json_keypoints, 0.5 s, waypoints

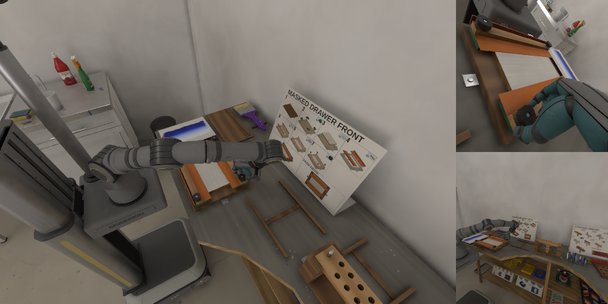R 478 -174 58, 0 0 -100, -44 90 0, 23, tips 13 14 105, 13 64 105, 5 36 62. Base. Camera 233 -615 703, 28 65 -71, 89 -45 -5
{"arm": {"points": [478.2, -174.0, 178.5, 488.0, -193.5, 58.5, 468.9, -154.6, 58.4], "thumb": [12.7, 14.3, 104.5], "index": [12.6, 64.1, 105.1], "middle": [5.1, 36.3, 62.0]}, "base": [0.0, 0.0, 0.000]}

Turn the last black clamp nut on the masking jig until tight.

{"arm": {"points": [478.3, -173.9, 178.6, 485.5, -188.1, 58.6, 471.8, -160.0, 58.5], "thumb": [13.4, 26.5, 102.8], "index": [13.8, 52.2, 103.4], "middle": [5.0, 36.6, 61.7]}, "base": [-0.1, 0.0, 0.000]}
